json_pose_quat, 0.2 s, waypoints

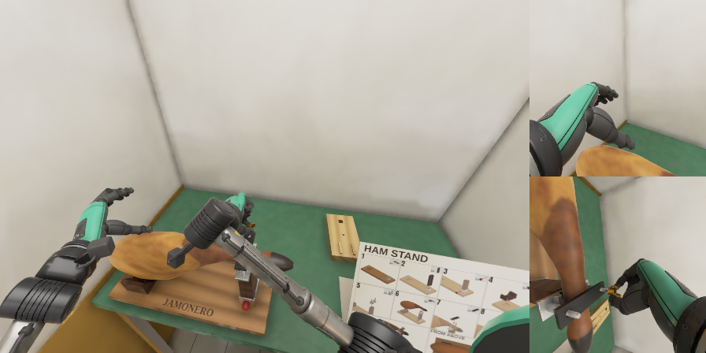R 440 -51 326, 13 -55 -83, 97 22 0, 5, tips 16 32 124, 16 59 125, 7 45 63, -10 43 57, -22 42 51. L 491 210 389, 71 -42 -57, -71 -41 -58, 93, tips 15 7 124, 21 -100 125, 4 -101 126, -12 -101 122, -27 -99 105. Base. Head -12 36. Camera 86 -19 743, 79 -17 -59, -21 -98 0
{"right": {"position": [0.440, -0.051, 0.326], "rotation": [0.232, 0.595, 0.747, -0.183], "gripper": 0.005, "thumb": [0.016, 0.032, 0.124], "index": [0.016, 0.059, 0.125], "middle": [0.007, 0.045, 0.063], "ring": [-0.010, 0.043, 0.057], "little": [-0.022, 0.042, 0.051]}, "left": {"position": [0.491, 0.210, 0.389], "rotation": [0.058, -0.702, 0.541, -0.461], "gripper": 0.093, "thumb": [0.015, 0.007, 0.124], "index": [0.021, -0.100, 0.125], "middle": [0.004, -0.101, 0.126], "ring": [-0.012, -0.101, 0.122], "little": [-0.027, -0.099, 0.105]}, "base": [0.000, 0.000, 0.000], "head": [-0.211, 0.627]}

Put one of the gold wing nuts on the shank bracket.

{"right": {"position": [0.440, -0.051, 0.321], "gripper": 0.000, "thumb": [0.016, 0.039, 0.122], "index": [0.017, 0.053, 0.123], "ring": [-0.011, 0.043, 0.057]}, "left": {"position": [0.492, 0.211, 0.389], "ring": [-0.013, -0.102, 0.122], "little": [-0.028, -0.101, 0.104]}, "head": [-0.208, 0.624]}
